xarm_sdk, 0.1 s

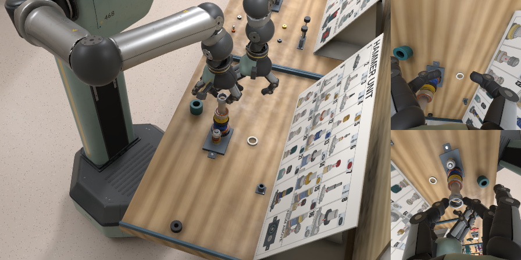R 468 45 985, -5 20 -98, -98 -18 2, 24, tips 0 -22 145, 23 79 145, 0 20 146, -23 78 145. L 488 166 926, 1 -1 -100, 87 50 1, 53, tips 0 36 133, 23 -102 129, 0 -35 135, -23 -102 129. Camera 1014 -663 1945, -42 46 -78, 74 67 0
right.set_servo_cartesian([467.7, 45.2, 984.6, 179.1, 12.2, -79.9])
right.set_gripper_position(161)
right.move_thumb(0.0, -21.6, 144.8)
right.move_index(23.0, 78.8, 145.0)
right.move_middle(0.0, 20.1, 146.4)
right.move_ring(-23.0, 78.2, 144.6)
left.set_servo_cartesian([488.2, 166.4, 926.0, 179.7, 0.5, 119.8])
left.set_gripper_position(360)
left.move_thumb(0.0, 36.0, 132.9)
left.move_index(23.0, -102.2, 129.2)
left.move_middle(0.0, -35.1, 134.6)
left.move_ring(-23.0, -102.4, 128.9)

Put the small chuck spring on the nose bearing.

right.set_servo_cartesian([468.2, 45.1, 966.8, 179.2, 12.2, -79.8])
right.set_gripper_position(63)
right.move_thumb(0.0, -12.4, 142.0)
right.move_index(23.0, 78.4, 145.2)
right.move_middle(0.0, 7.2, 141.3)
right.move_ring(-23.0, 77.9, 144.8)
left.set_servo_cartesian([488.3, 166.4, 925.9, 179.7, 0.5, 119.8])
left.set_gripper_position(359)
left.move_thumb(0.0, 35.9, 133.1)
left.move_index(23.0, -101.7, 129.7)
left.move_middle(0.0, -35.0, 135.2)
left.move_ring(-23.0, -101.9, 129.6)
